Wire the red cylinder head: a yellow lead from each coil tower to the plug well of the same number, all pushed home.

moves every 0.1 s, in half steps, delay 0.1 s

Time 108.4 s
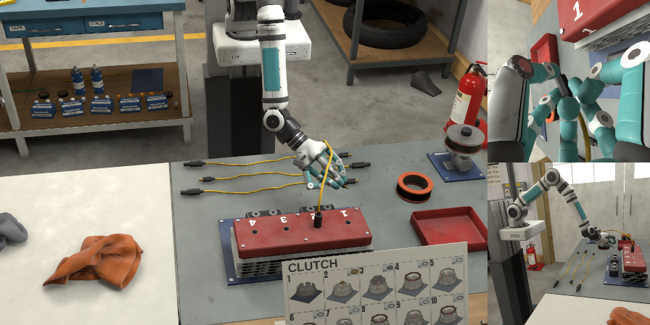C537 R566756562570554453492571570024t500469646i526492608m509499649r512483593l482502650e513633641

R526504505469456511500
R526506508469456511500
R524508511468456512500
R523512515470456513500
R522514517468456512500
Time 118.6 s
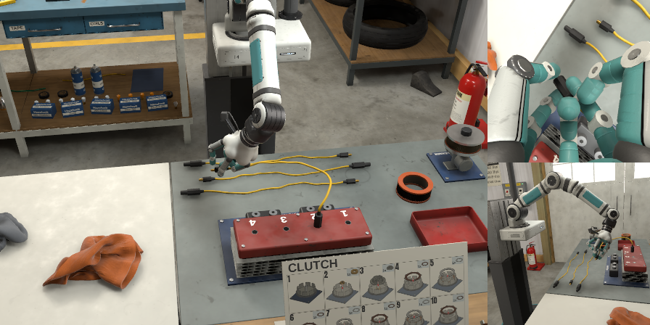C537 R484746567451583526583553486024t500469646i526492608m508496647r512483593l482504650e506639637

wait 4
R499500502
hold
hold
hold
R497524501
R497552501
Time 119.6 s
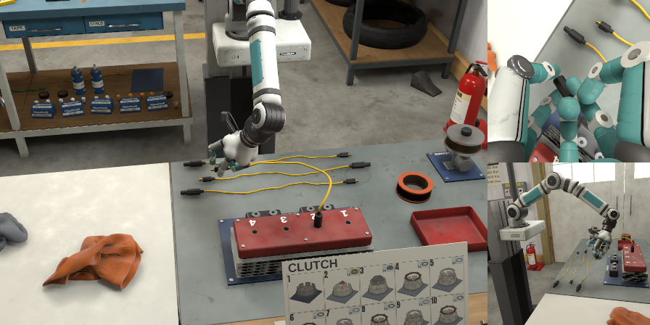C537 R484746567451583526583553486024t500469646i526492608m508496647r512483593l482504650e506639637

R499576502
R500588500
R500596500
R497594501
R497584501
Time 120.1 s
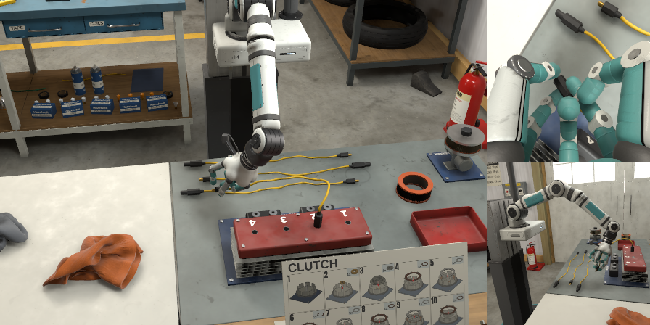C537 R484767567451583527583554486024t500469646i526492608m508496647r512483593l482504650e507652630

R497570501
R499548502
R499530502
R499512502
R499502502
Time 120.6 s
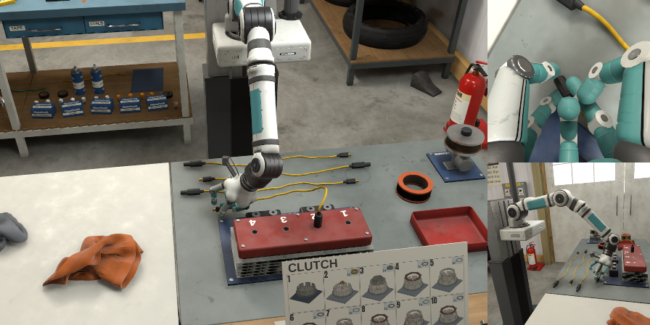C537 R484785567451583526583554486024t500469646i526492608m508496647r512483593l482504650e507665627

hold
hold
Rm506508503l495498501
Rm503511503l491493501
Rm501513503l492490501
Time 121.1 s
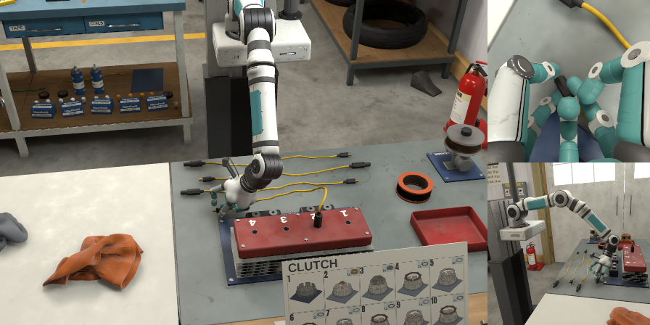C537 R484785567451583526583553486025t500469646i526492608m510498648r512483593l481503650e507665627

Rm501513502l492490500
Rm505510502l499497499
Rm506509501l502501498
Rm506509500l503501498
Rm505510500
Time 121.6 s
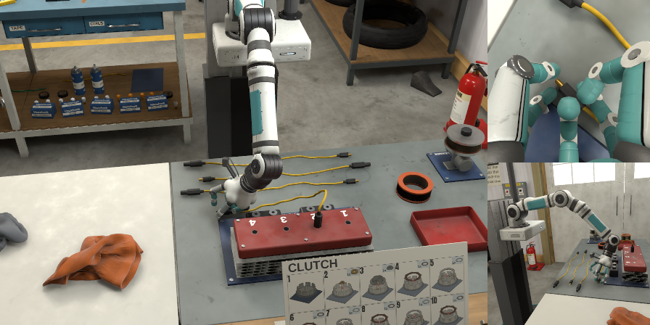C537 R484785567451583526583553486031t500469646i526492608m514513650r512483593l475495649e507665627

Rm504510500
Rm504511499l501500500
Rm503511499
Rm502508499
Rm500504501
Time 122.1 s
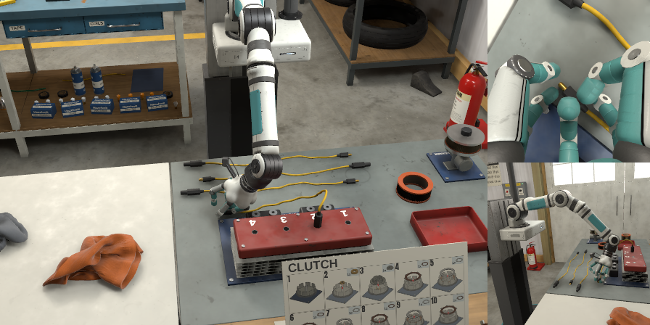C537 R484785567451583526583553486037t500469646i526492608m518521647r512483593l477495648e507665627

Rm497499503
Rm493492501
R498500503m494491500
Rm495491500
Rm499496500
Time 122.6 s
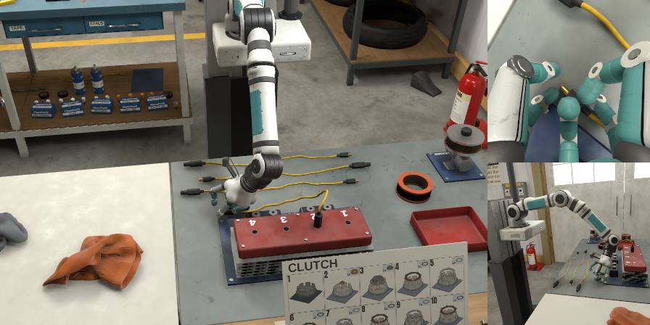C537 R484785567451583526583553486031t500469646i526492608m513515648r512483593l477495648e507665627

Rm502503500l500498499
Rm502506499
Rm502507499l499498499
hold
hold
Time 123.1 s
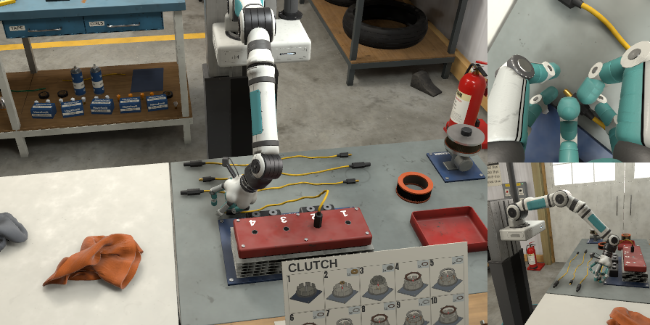C537 R484785567451583526583553486033t500469646i526492608m513518647r512483593l477493647e507665627

R503484502502492501500
R511470502505484503500
R515470503506476502500
R517480504508470503500
R517484504508468503500
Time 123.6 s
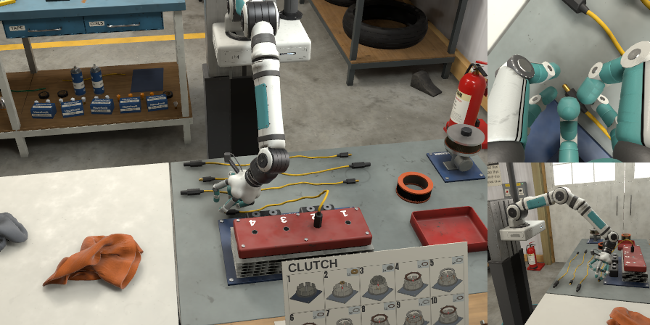C537 R486780567447582522584555500034t500469646i526492608m514519647r512483593l477493647e509661628

R517488504508466503500
R517490504509466504500
R514492504509466504500
R515494503508466503500
R514496504508466503500
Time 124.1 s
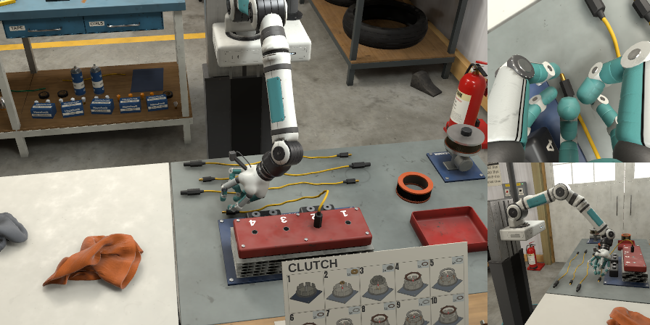C537 R490777567439578510577556531034t500469646i526492608m514519647r512483593l477493647e515656630

R514496504508466503500
R512496503508466503500
R511498505508466503500
R509500504508468503500
R508502503508472503500
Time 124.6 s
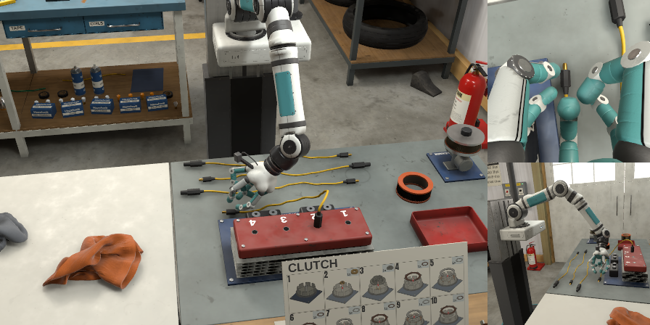C537 R494777567436576495561555558034t500469646i526492608m514519647r512483593l477493647e519651633

R502504504506476502500
R501502503
R499500502500496500500
hold
hold
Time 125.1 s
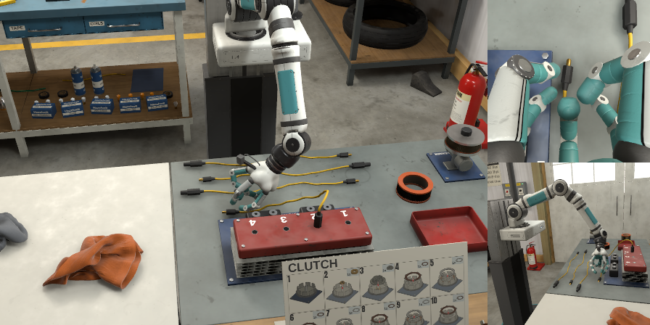C537 R495778567436576489551553568034t500469646i526492608m514519647r512483593l477493647e520649634

R480500501499502504500
R464504500499502509500
R467518500
R480530501
R493526500
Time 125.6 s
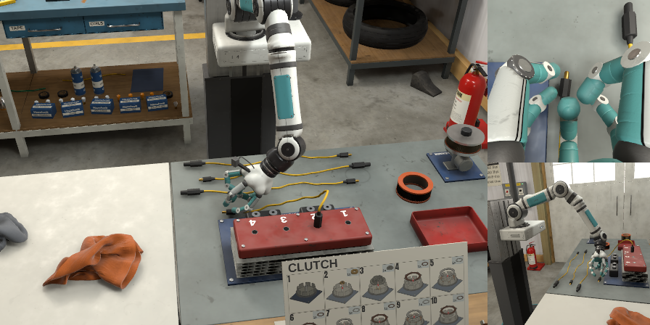C537 R490781567433573490549555567034t500469646i526492608m514519647r512483593l477493647e518652632

R497518501
R498508506499504502500
R497504515499508502500
R498502518500516500500l500499500
R496500517500522500500l501500499
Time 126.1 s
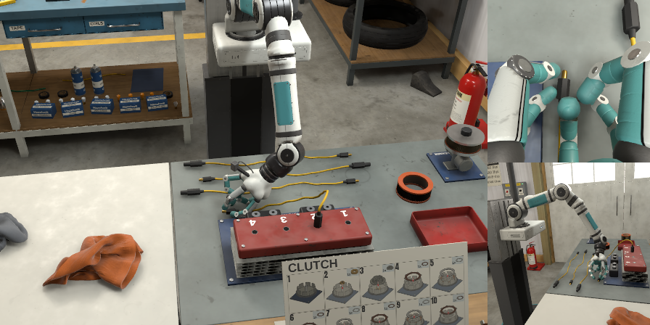C537 R489785569431572492552556565034t500469646i526492608m514519647r512483593l476492647e518656631

R497500515500524500500
R497500515502522501500l501501498
R496500509l500501498
R497500505500504500500l500502499
Rl499502501
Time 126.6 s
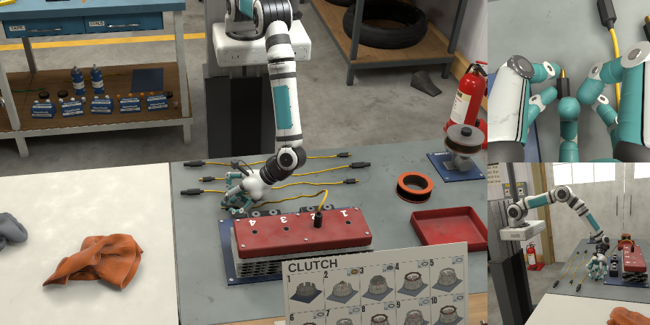C537 R489785572431572504561556556034t500469646i526492608m514519647r512483593l478492645e518659630

Rl498502503
Rl498501503
Rl499500503
Rl501499501
Rl502498499
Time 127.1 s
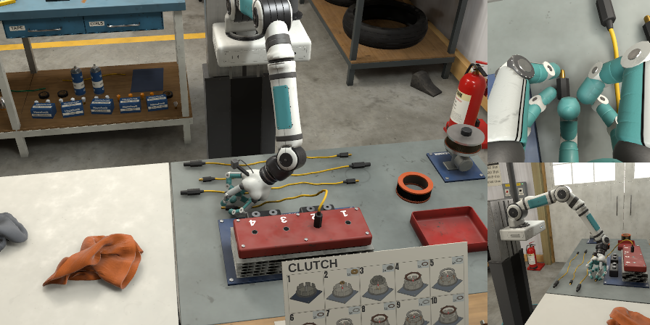C537 R489785572431572504562556555034t500469646i526492608m514519647r512483593l475493649e518659630

Rl503498497
Rl502499498
Rl500500499
Rl499501500
hold
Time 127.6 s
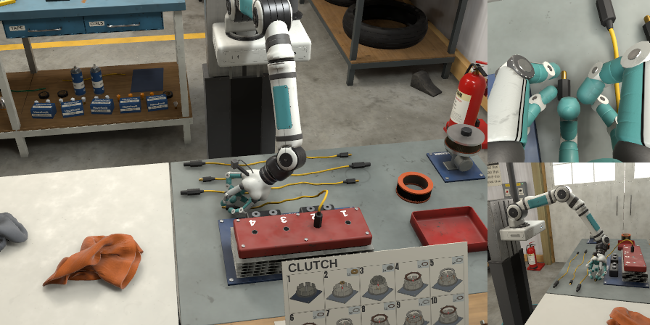C537 R489785572431572504562556555034t500469646i526492608m514519647r512483593l478492646e518659630

hold
hold
R499500494500498500500
R502502489
R502502494500498500500
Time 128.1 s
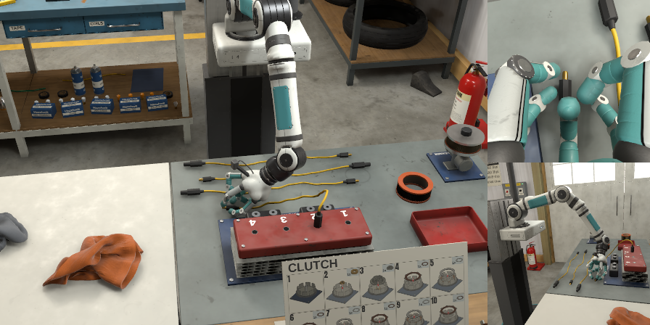C537 R489785571431572504561556556034t500469646i526492608m514519647r512483593l477492646e518659630

hold
hold
hold
hold
hold
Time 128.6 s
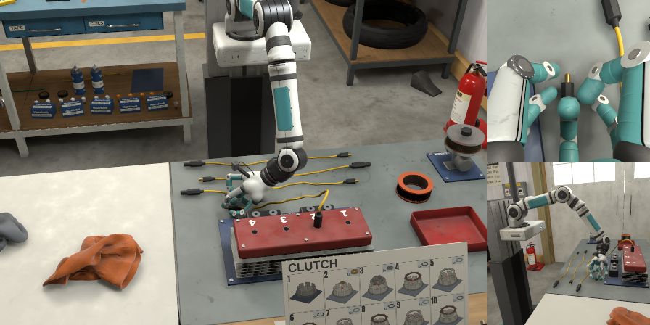C537 R489786571431572503561556556034t500469646i526492608m514519647r512483593l477492646e518660630

hold
hold
Rm495494500l508503500
Rm494491500l510504500
Rm494491500l510503500
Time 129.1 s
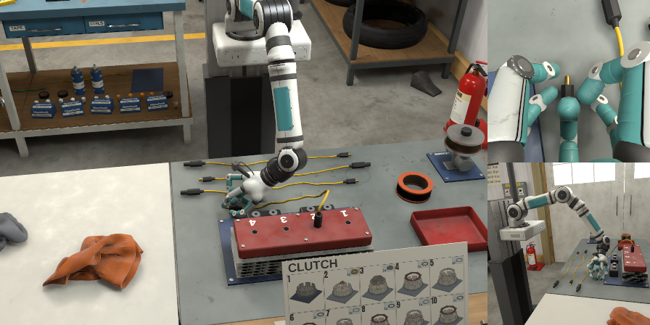C537 R489786571431572503561556556033t500469646i526492608m513517647r512483593l480493647e518660630

Rm494491499l510503499
Rm493491499l510503499
Rl510504499
Rm491493498l510505498
Rm488490494l512507496
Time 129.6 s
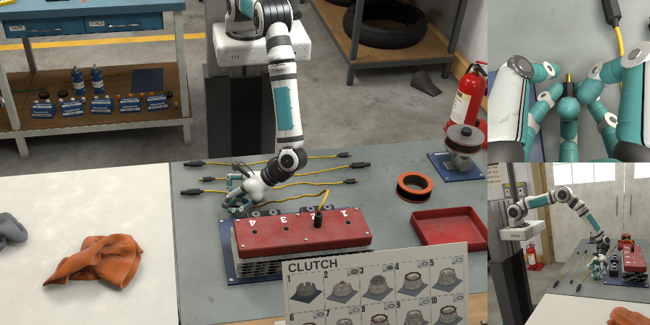C537 R490786570431572503561556556028t500469646i526492608m510510650r512483593l487494650e519660630

Rl512508494
hold
hold
R499476502497500498500
R503448502492502494500
